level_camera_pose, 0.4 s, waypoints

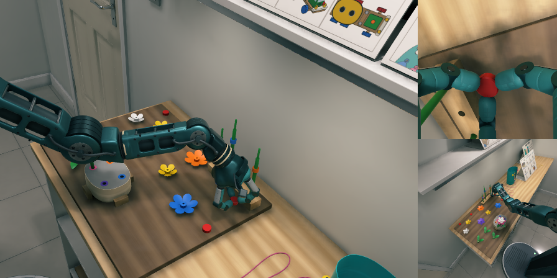R 124 772 740, 20 98 2, -95 19 24, 19, tips 0 -17 135, 15 9 136, -16 9 136. Base. Camera 1634, 4 61 80, 100 -7 0
R531693435520598502405519524019t500500500i500500500m500500500 B500500500

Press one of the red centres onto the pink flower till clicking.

R531667435520598502405519524004t500513490i482489484m518489485
